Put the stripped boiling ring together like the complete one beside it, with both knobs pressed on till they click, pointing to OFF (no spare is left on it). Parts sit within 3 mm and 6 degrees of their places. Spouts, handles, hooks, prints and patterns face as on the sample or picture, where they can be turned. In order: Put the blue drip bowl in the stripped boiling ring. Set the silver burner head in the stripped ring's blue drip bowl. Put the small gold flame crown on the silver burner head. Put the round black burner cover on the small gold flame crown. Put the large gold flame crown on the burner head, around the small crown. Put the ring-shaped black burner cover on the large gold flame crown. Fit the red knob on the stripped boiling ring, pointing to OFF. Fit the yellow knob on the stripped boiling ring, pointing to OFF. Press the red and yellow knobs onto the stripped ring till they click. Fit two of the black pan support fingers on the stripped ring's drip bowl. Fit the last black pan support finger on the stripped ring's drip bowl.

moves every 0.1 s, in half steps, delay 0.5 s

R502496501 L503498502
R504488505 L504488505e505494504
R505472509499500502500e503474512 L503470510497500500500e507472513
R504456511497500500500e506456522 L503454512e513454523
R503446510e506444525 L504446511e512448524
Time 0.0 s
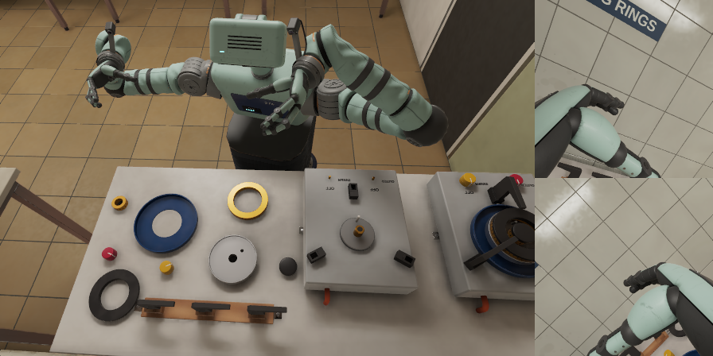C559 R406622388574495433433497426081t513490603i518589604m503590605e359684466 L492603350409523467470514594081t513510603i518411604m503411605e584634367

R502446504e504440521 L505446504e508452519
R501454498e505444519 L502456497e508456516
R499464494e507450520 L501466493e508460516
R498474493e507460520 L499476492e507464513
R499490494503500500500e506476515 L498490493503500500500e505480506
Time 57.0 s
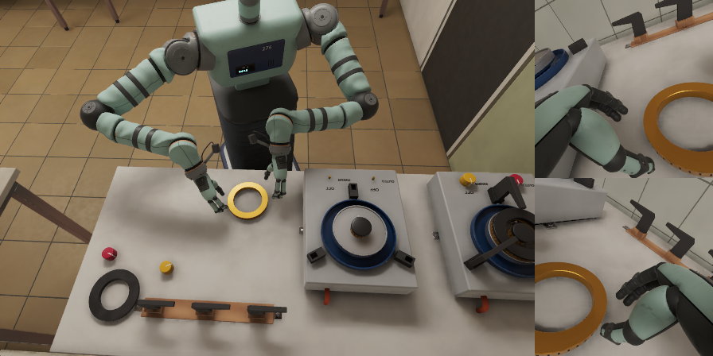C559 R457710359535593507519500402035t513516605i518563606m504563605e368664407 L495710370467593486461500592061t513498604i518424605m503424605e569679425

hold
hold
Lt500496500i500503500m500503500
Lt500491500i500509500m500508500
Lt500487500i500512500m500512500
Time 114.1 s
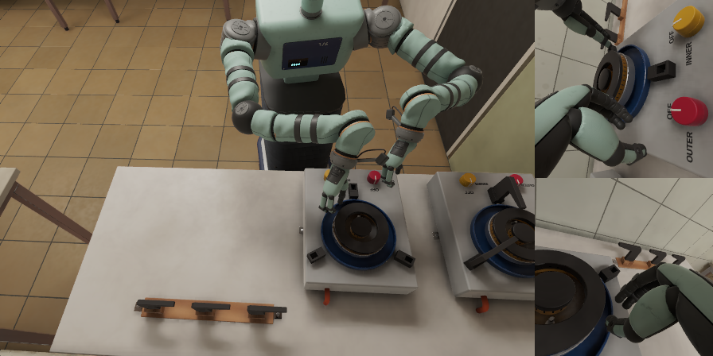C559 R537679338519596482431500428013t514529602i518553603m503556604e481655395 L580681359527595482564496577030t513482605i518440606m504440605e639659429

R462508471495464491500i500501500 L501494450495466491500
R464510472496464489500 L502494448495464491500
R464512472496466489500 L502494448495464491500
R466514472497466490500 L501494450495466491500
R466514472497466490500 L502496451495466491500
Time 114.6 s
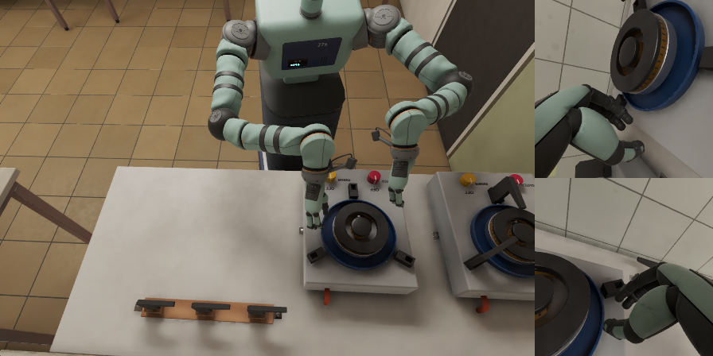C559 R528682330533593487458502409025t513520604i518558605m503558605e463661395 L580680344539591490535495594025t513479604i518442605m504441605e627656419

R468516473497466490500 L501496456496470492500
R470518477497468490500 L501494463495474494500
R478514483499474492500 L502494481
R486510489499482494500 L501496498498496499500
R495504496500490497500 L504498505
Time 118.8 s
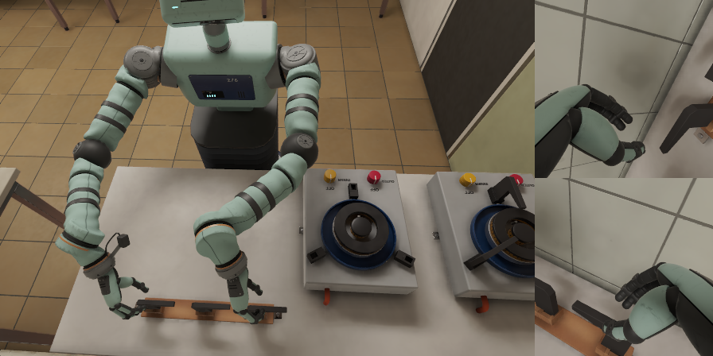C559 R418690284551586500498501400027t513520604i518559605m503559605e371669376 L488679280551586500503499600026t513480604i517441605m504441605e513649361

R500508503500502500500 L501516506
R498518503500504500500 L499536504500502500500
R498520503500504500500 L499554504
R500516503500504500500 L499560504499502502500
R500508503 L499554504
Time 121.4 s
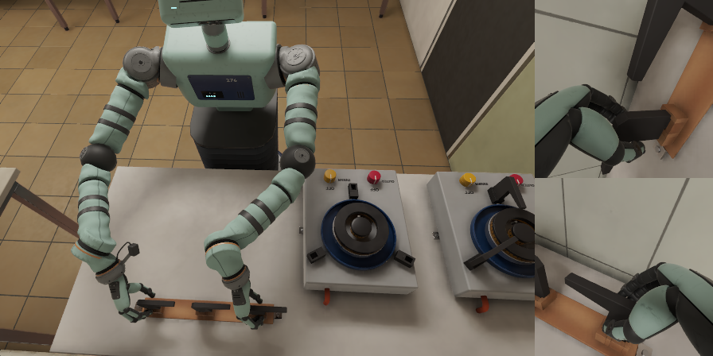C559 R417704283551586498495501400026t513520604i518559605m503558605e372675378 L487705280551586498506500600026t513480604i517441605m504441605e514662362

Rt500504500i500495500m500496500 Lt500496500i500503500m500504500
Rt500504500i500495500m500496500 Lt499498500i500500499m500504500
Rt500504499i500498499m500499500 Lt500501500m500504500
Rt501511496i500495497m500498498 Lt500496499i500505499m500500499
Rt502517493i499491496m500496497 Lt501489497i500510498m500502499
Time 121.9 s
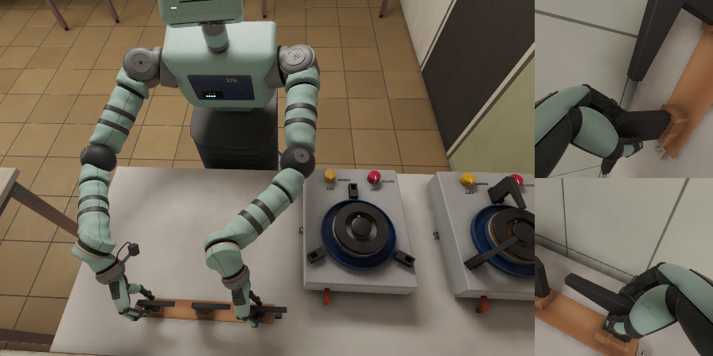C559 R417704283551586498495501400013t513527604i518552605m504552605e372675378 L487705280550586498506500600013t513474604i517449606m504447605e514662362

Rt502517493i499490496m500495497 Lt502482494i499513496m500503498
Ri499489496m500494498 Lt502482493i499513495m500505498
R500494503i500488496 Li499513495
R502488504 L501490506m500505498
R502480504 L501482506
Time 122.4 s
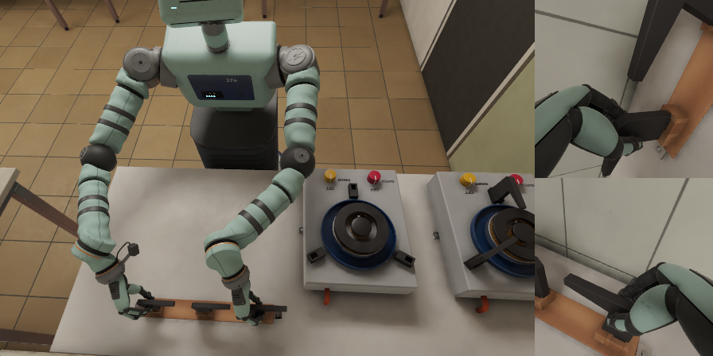C559 R417704283551586498495501400008t513529605i518550605m503550605e372675378 L487704280550586498506500600010t513473605i518451605m504451605e513662362

R500472503 L502472504i499514494
R501468506 L502466507
R501462506 L502462507
R502462504 L502464507500502500500
R500474503 L507470520499514502500e543494500
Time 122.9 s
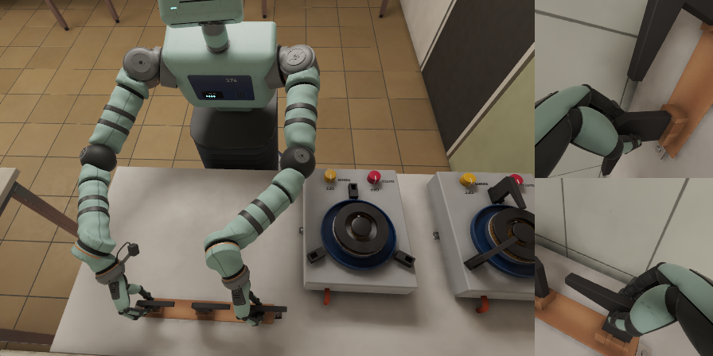C559 R417704283551586498495501400007t513530604i518549605m503550605e372675378 L487704280550586498506499600007t513471604i518452606m504451605e514662362

L516476538498528503500e586504503
L522482547496534505500e598508510
R509492507 L522480550496534505500
R533482516496494499500 L521480549498534506500
R562470525491488498500 L519480547498534506500
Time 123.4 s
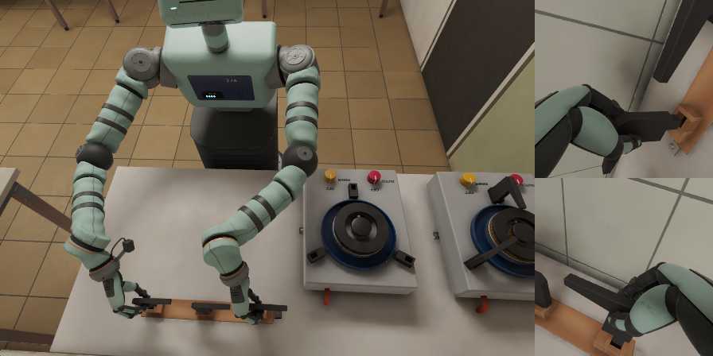C559 R417696283551586498495501400007t513530604i518549605m503550605e371672377 L487697280550586497506500600007t513471604i519453606m504451605e515659362

R581464530490484500500 L520482546498534506500
R588460533487484500500 L522482547498536506500
R590460534487484500500 L522482547499536504500
R588460533488484499500 L520480546498536503500
R588460533490484497500 L520480546496534505500
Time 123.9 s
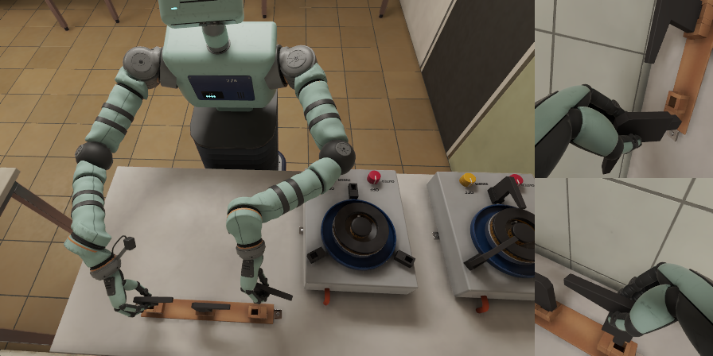C559 R420694284551586498497499400007t513530604i518549605m503550605e371672377 L491692290543588480536504593007t513471604i519453606m504451605e541660365

R587460532488484499500 L520480546498534506500
R587462532488482499500 L520482546498536506500
R584462532487482497500 L520482546498536506500
R574466529490486497500 L519480545496536505500
R558470522491490498500 L519480545496536505500
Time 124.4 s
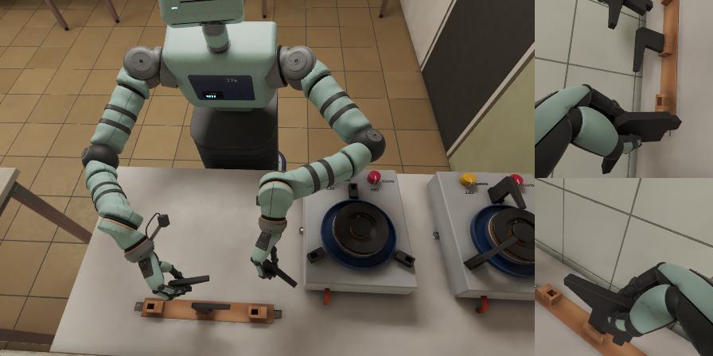C559 R444685292551586496512488401007t513530604i518549605m503550605e377672375 L496688302530589465565508576007t513471604i519453606m504451605e560659374

R532482514496494499500 L519480545498536506500
L519480545498536506500
L518480542496534505500
L518480542496534505500
L520480543499536504500
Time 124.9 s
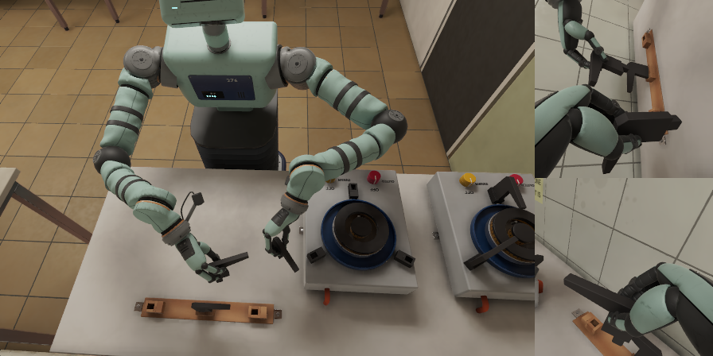C559 R466677299553585495525478406007t513530604i518549605m503550605e387670371 L501684312514588455584514553007t513471604i519453606m504451605e575656387

R498494503m501494497 L520480543498536506500
L518480542496534505500
L518482542496534505500e512502524
L517482541496534505500e510504520
L516484535499530504500e506508512
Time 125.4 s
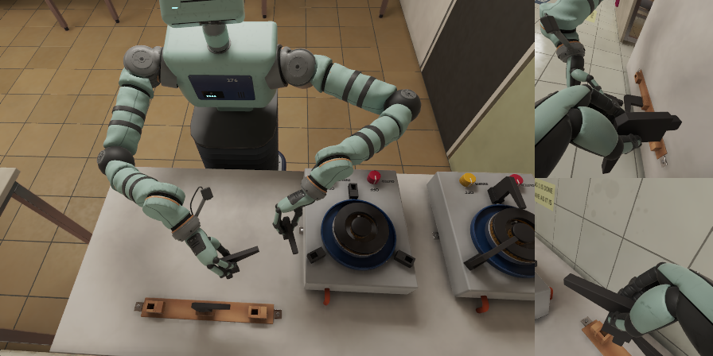C559 R472674301554584495529476407007t513530604i518549605m503550605e389670371 L506680325492587451596519519007t513471604i519453606m504451605e585651399

L510488520500518503500t502483494i498514494
L501492508
hold
hold
hold
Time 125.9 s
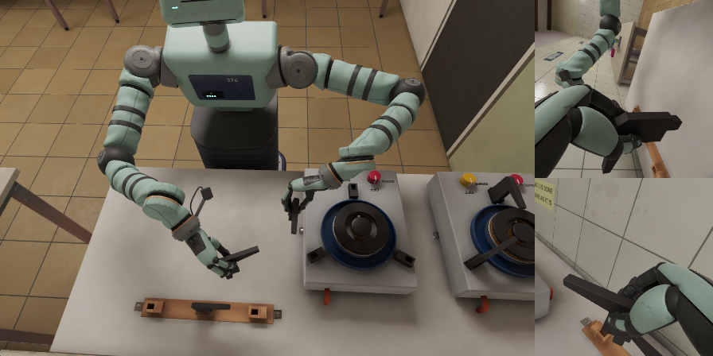C559 R472674301554584495529476407007t513530604i518549605m504550605e389670371 L511676336473585454596524486007t513472604i519453606m504451605e589650408

hold
R496494505 L498494503
R495494504 L496494502
R495494504
hold
hold
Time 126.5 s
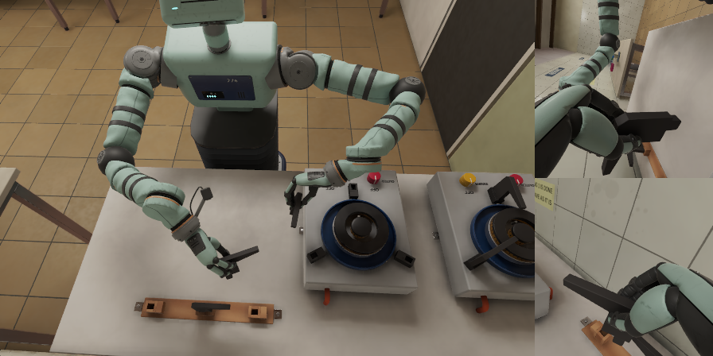C559 R472674301554584495529476407007t513530604i518549605m504550605e389670371 L512675338468584457594525479007t513472604i518453606m504452605e589650409

hold
B497508507
B492522520
B487535533
L518496509498500503500 B484543541
B483545542
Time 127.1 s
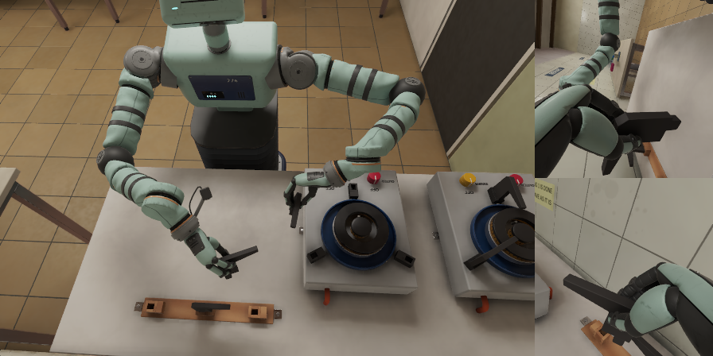C559 R472674301554584495529476407007t513530604i518549605m504550605e389670371 L512675338468584457594525479007t513472604i518453606m504452605e589651409

B486540536
B490527525
L482494497 B496511512
hold
Rt503516494
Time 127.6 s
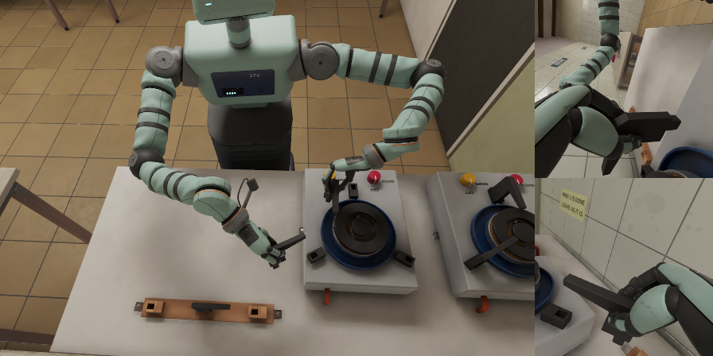C559 R500674307554584500537476410007t513530604i518549605m504550605e411670369 L536674347472584454596525487007t513472604i518453606m504452605e608650426

hold
hold
hold
hold
hold
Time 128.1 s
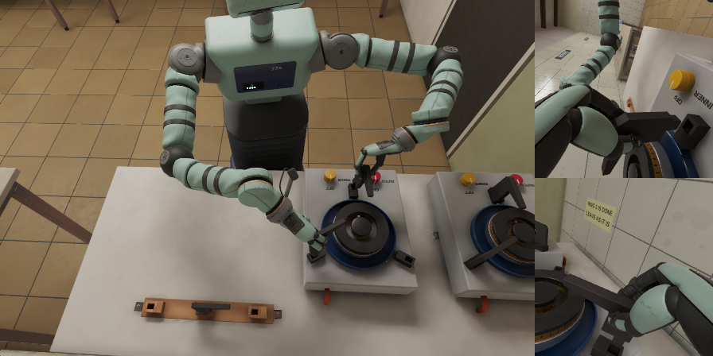C559 R524674314554584504544476413007t513530604i518549605m504550605e431670370 L557674357476584451597525495007t513472604i518453605m504452605e622651440

hold
hold
R499506502497502498500 L499506504498500503500
R499516502496504495500 L499516502498500506500
R496514505 L499516502
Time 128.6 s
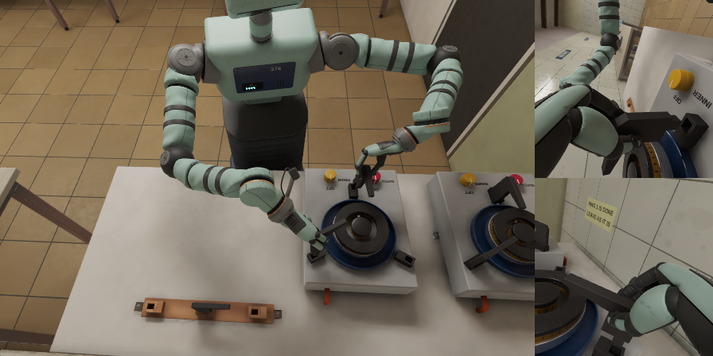C559 R525674315554584504544476413007t513530604i518549605m504550605e431670369 L558675358475584451597525495007t513472604i518453605m504452605e623651441

R494508508 L502508501
R491506511 L506504502i499515493m500504498
R491502511 L508502503
R495500506503500502500 L502500504499500494500
R499500502508500503500 L495498504499500489500
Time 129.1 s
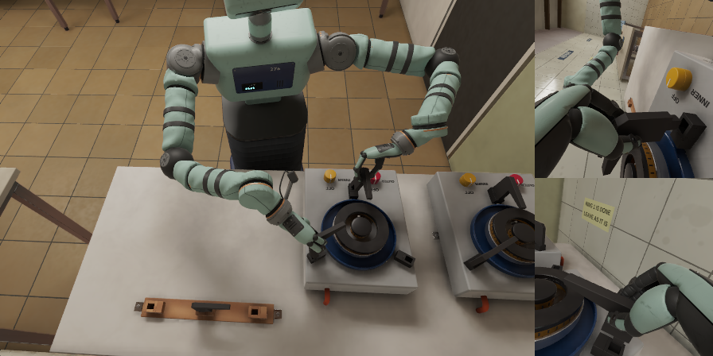C559 R525676314555583502542474413007t513530604i518549605m504549605e431672370 L558677357474583451596527494007t513472604i518453605m504452605e623653441

R502498494512500507500 L488498503499500484500
R505498491517500508500 L484500505499500482500
R503502490518500509500 L482502504497500480500
R503504490515500509500 L482504504499500482500
R505506491514500508500 L484506505499500484500
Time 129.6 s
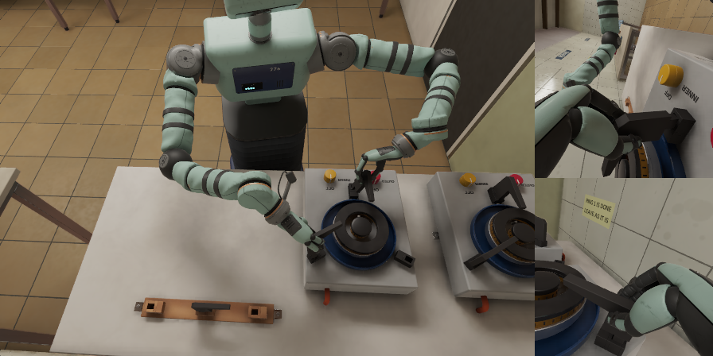C559 R524679316555584503542476412007t513530604i518549605m504550605e429674371 L559680357476583451597525494007t513472604i517453605m503452604e623654441

R502506494512502507500 L489506504498500486500
R498502499 L492502504
hold
hold
hold
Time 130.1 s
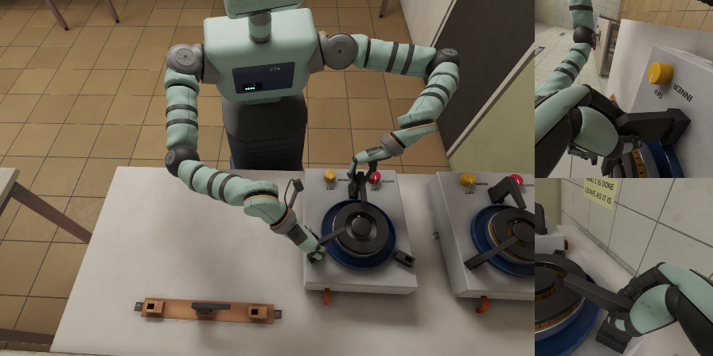C559 R526681313548586516543493410007t513530604i518549605m504550605e436668369 L556682357490586450599509494007t513472604i517453605m503452604e622651437

R499496502t502512496i499491497m500495498 L499498502t502487496i500511496m500502499
Rt501504499i499497499m500498499 Lt501496499i500504499m500501500
Rt500499500i500501500m500501500 Lt500501500i500499500m500499500
R498498503t500499500i500501500m500502500 Lt500501500i499499500m500499500
Rt500498500i500502500m500502500 Lt500502500i499498500m500498500
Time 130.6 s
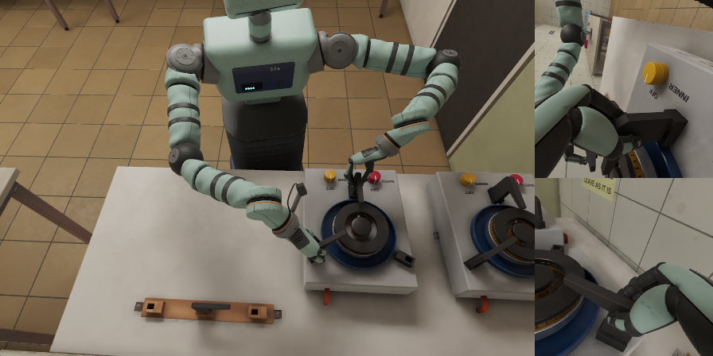C559 R526683312546587519543498410007t513530604i518549605m504550605e439666369 L555683357494586450600504494007t513472604i517453605m503452605e621651436

Rt500498500i500502500m500503500 Lt500502500i500498500m500498500
Rt500496500i500505500m500504500 Lt500505500i500493500m500495500
Rt500496500 Lt500503500m500495500
hold
Rm500501500 Li501498500
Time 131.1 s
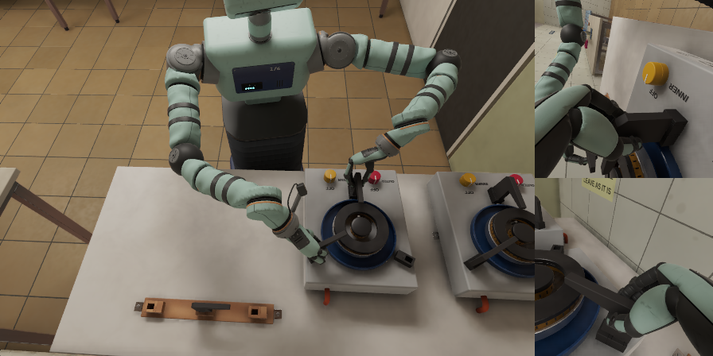C559 R526683312546587519543498410011t513528604i518551606m504551605e439666369 L555683357494586450600504494011t512474605i517451606m503450605e621651436

R498494503 L498494503
R498488503 L498488503m500499500
R498480503m500501500 L499480502
R498472503 L499472502
R496468502 L498468503
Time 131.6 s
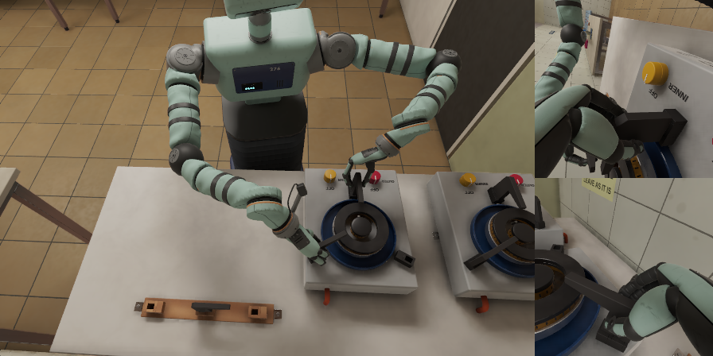C559 R526683312546587519543498410020t513523604i518556606m504555605e439666369 L555683357494586450600504494021t512478605i517444606m503445605e621651436

R496462502 L498464503
R494462501 L497458500
R472474491497504510500 L499446502
R446490481493510519500 L498434503
R430498476490512525500 L496436502
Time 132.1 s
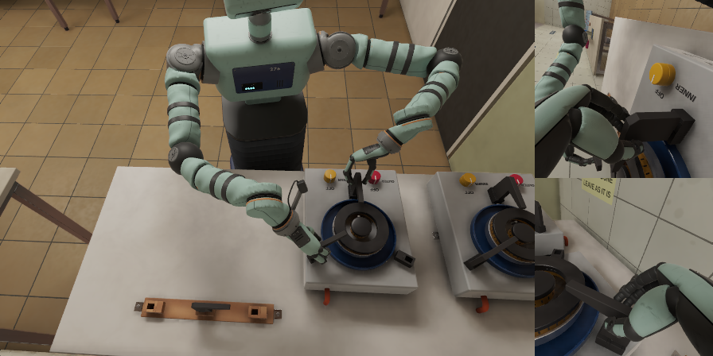C559 R526679312546587519543498410020t513523604i518556606m504556605e439664368 L555679357494586450600504494022t512478605i518444606m503444605e621649436

R424500471491514528500 L496450502
R422506470491516531500 L499472502
R422514470493516532500
R425520470496514532500 L499496502
R426522471496514532500
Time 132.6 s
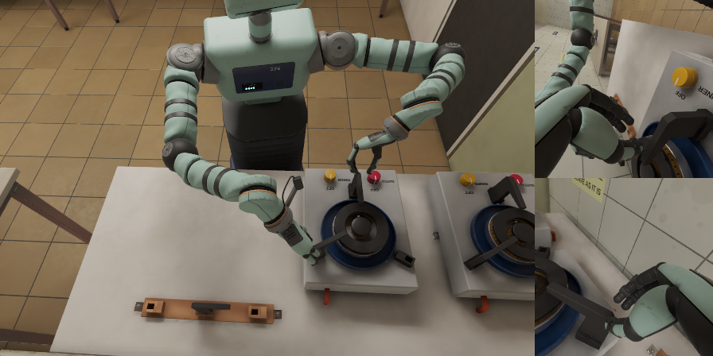C559 R518673309538591514538498408021t513523604i518556606m504556605e437659367 L555665357494586450600504494022t512478605i518444606m503444605e621645434

R426524471496514532500
R424526471497514533500
R426528471497514533500
R426528471496514532500
R426530471496514532500
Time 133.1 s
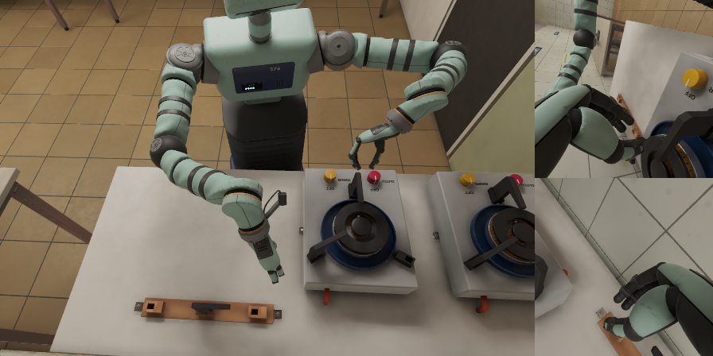C559 R496678299511599505525502403021t513523604i518556606m504556605e431655367 L555661357494586450600504494022t512478605i518444606m503444605e620642433

R426530471496516532500
R426528471496516532500
R428528472496514532500
R437526477495512529500
R451520482497508523500
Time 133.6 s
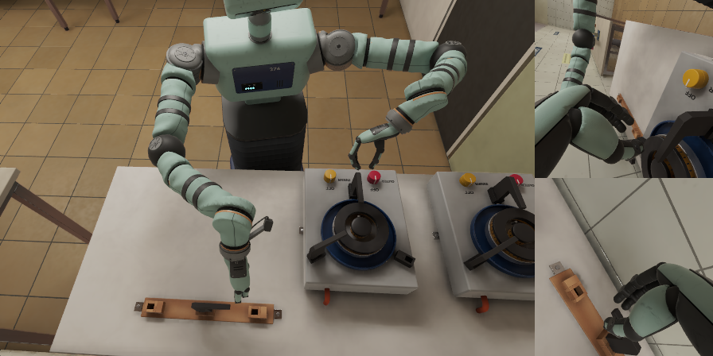C559 R477686291483599502512504401021t513523604i518556606m504556605e430654367 L555661357494586450600504494022t512478605i518444606m503444605e620642433

R472508491497504513500
hold
hold
R498498506
hold
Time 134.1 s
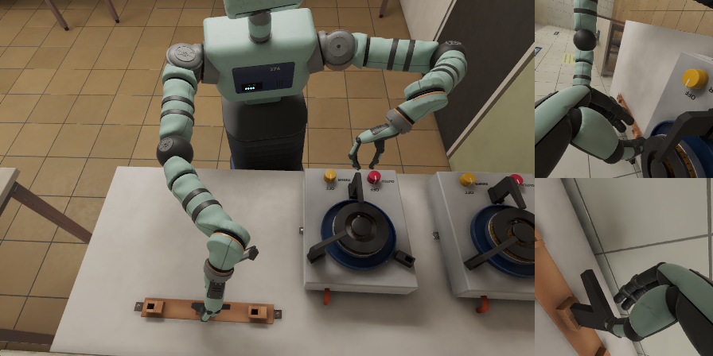C559 R455695282454589503496502400021t513523604i518556606m504556605e435655367 L555661357494586450600504494022t512478605i518444606m503444605e620642433

R498500506t499497500i500503500m500502500
R499516507m500503500
R499532507500502497500
R499536507
R498532506t500499500
